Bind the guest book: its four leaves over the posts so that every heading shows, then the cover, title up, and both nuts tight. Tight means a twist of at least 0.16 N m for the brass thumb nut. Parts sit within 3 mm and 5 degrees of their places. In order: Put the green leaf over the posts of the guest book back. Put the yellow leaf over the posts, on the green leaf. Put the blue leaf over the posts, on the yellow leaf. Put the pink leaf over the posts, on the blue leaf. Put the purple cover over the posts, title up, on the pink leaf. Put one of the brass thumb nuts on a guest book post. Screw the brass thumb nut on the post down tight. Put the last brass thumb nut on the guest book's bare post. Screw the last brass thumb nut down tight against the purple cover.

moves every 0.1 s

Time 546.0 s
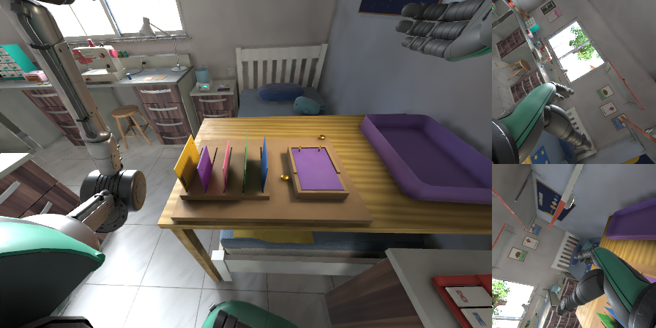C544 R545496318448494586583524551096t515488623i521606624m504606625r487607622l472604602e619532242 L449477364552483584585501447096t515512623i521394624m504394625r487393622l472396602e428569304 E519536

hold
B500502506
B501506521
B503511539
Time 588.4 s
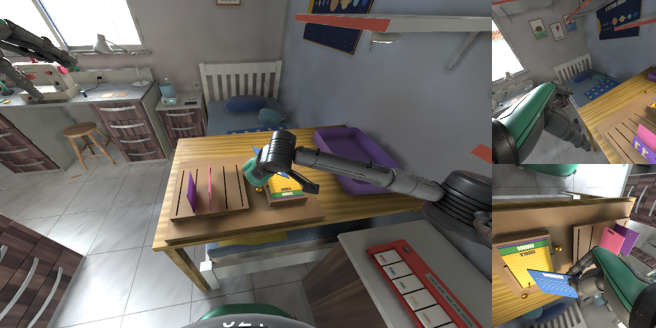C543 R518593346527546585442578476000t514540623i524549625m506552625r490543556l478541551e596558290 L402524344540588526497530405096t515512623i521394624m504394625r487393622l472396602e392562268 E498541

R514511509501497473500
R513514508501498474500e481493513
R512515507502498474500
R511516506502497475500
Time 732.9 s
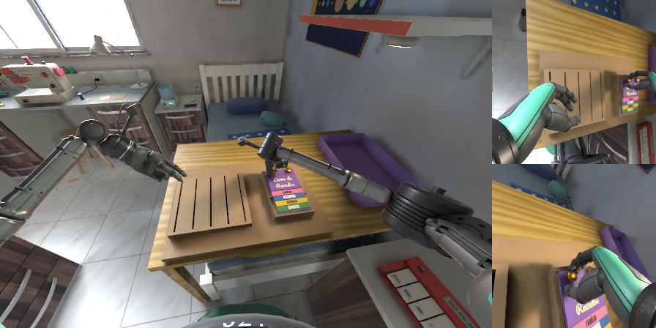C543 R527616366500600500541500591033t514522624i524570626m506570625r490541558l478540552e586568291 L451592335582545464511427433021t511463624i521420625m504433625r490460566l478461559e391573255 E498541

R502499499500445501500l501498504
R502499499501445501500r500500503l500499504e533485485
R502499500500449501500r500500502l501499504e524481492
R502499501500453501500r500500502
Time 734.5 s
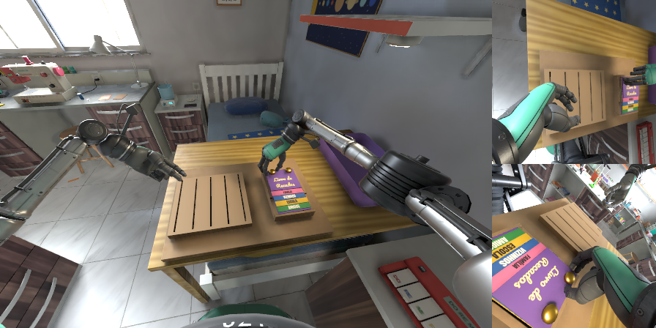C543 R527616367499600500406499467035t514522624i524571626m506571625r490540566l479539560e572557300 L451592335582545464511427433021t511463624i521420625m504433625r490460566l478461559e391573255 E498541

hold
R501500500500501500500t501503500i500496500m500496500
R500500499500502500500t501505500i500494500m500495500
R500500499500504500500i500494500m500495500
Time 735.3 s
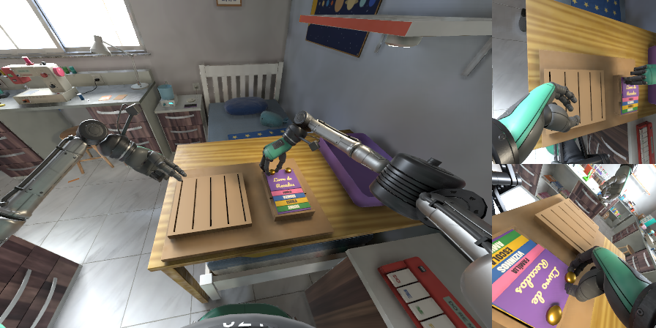C543 R527616367500600500403500476020t515528624i524563626m506562626r490540566l479539560e577557299 L451592335582545464511427433021t511463624i521420625m504433625r490460566l478461559e391573255 E498541

R503501500500518500500t500501500i499498499m500499500
R504501500500531499500t501506499i499495499m500498499l500500499
R503501499500541499500t502512497i499493499m500496498r500500497l501500498
R503500498501546500500t502514496i499491498m500494497l501500497
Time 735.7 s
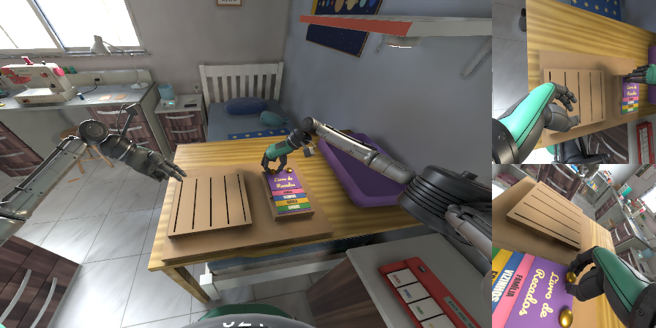C543 R528616367501600500402501518019t514529624i524562626m506562626r490540565l479539559e591560292 L451592335582545464511427433021t511463624i521420625m504433625r490460566l478461559e391573255 E498541

R502501497501546500500m500493497r500500497e533495481
R501501497500544500500i498490497r500500497l501500497
R500501497500542500500r500500497e513500490
R500501497500543500500r500500497l500500498
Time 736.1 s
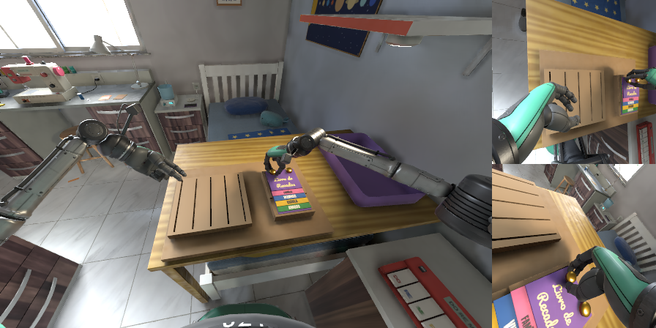C543 R529616366500600500433500574018t514530624i524562626m506563626r490540561l480539555e601558286 L451592335582545464511427433021t511463624i521420625m504433625r490460566l478461559e391573255 E498541

R500501497500544500500r500500497l500500498
R499501498500546499500
R499501498499547499500r500501498l500501498
R498501498499548499500
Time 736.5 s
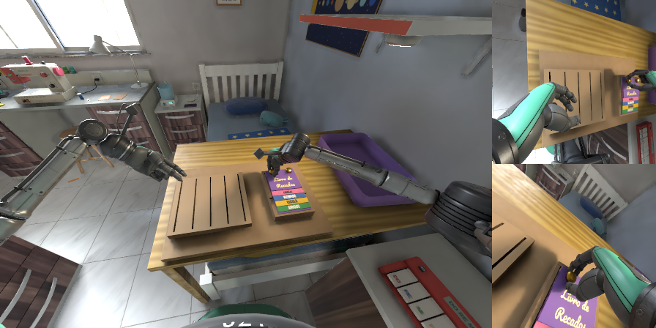C543 R528616366499600500494500600018t514530624i524562626m506563626r491540558l479539553e597563287 L451591335582545464511427433021t511463624i521420625m504433625r490460566l478461559e391573255 E498541

R498501498500549499500t504511498m499492497r499501498e466510516
R499500499500549498500
R500500501499548498500t503511497r499501499l500501499
R500501501499537499500
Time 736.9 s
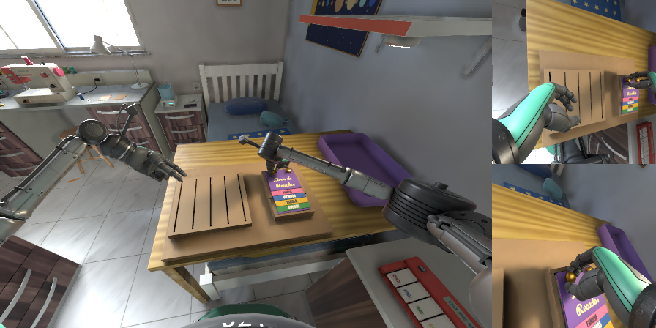C543 R528616366499600500560500580018t515528625i524561626m505561625r490541557l479540552e582567293 L451592335582545464511427433021t511463624i521420625m504433625r490460566l478461559e391573255 E498541

R500500500499519499500
Rt502512497i499493498m501497498r500502499l500501499
R501500500t501510498i499494498
R501500500500500499500m500498499
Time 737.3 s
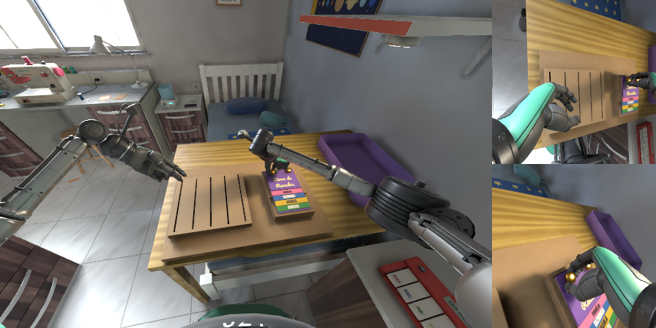C543 R528616366499600500573501569018t515528624i524561626m506561625r490543556l478541551e577568294 L451592335582545464511427433021t511463624i521420625m504433625r490460566l478461559e391573255 E498541

hold
hold
R500500500500499500500t501505499i499497499m500498499
R500500500500498500500t500499500i500499500m501500500
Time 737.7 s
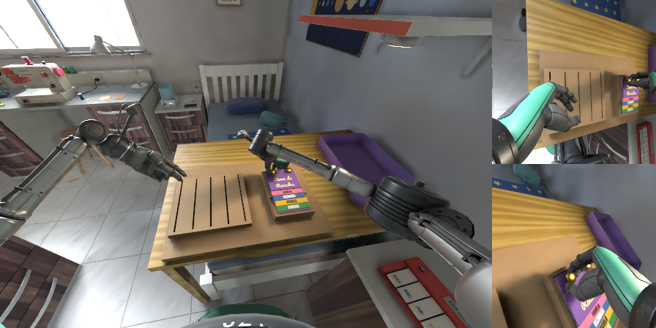C543 R528616366500600500572500569019t515528625i524562626m506561625r490543556l478542551e577568294 L451592335582545464511427433021t511463624i521420625m504433625r490460566l478461559e391573255 E498541

R500500500500496500500i500501500m501501500
R499499499500493500500t500498500i500502500m500502500
R498499498500486500500t500498500i500502500m500503500
R498499498500477500500t500497500i500503500m500503500e521495495
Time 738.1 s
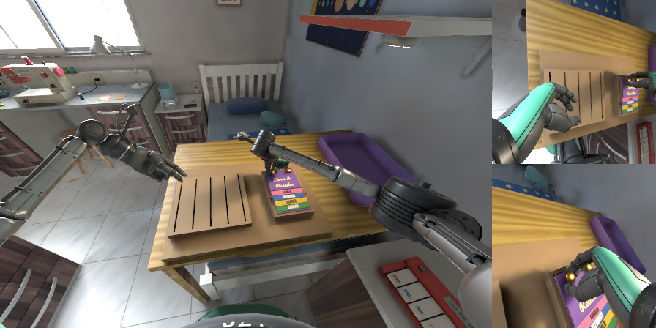C543 R528616366500600500564500577023t515526625i524564626m506563625r490543556l478542551e580568293 L451592335582545464511427433021t511463624i521420625m504433625r490460566l478461559e391573255 E498541

R499500498500464501500t500494500i500508500m500508500r500498504l500499503
R499500497500452501500t500497500i499508499r500499503
R501500497500445501500r500498507l501498506e540487483
R502499499500445501500i500501499m500502500r500500504
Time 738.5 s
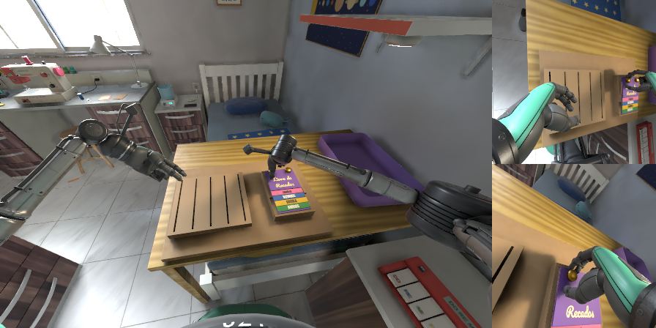C543 R527616365500600500504500600035t515522625i523572625m506570625r490542560l478540554e595564288 L451591335582545464511427433021t511463624i521420625m504433625r490460566l478461559e391573255 E498541

R502498501500449501500t500501500i500499500r500500504l500500503e524483490
R502499501500453501500r500500502l500500502
R502499502500456501500r500500502
R502499503500458501500
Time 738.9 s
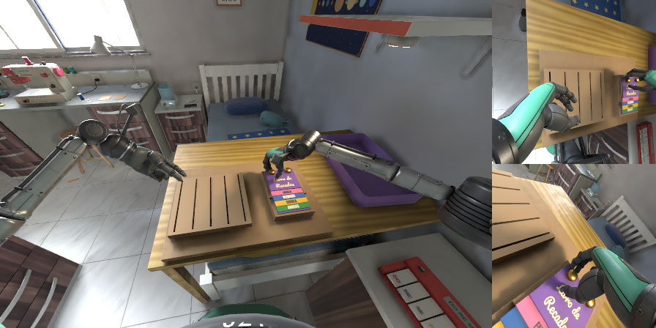C543 R528616365501600499437501578034t515522625i523571625m506571625r490541564l478539558e601558286 L451592335582545464511427433021t511463624i521420625m504433625r490460566l478461559e391573255 E498541

R502499503500458501500r500500501l501500501
R501499503500456501500r500499501l501500501
R500499503500453501500
R498499502500452501500r500499501
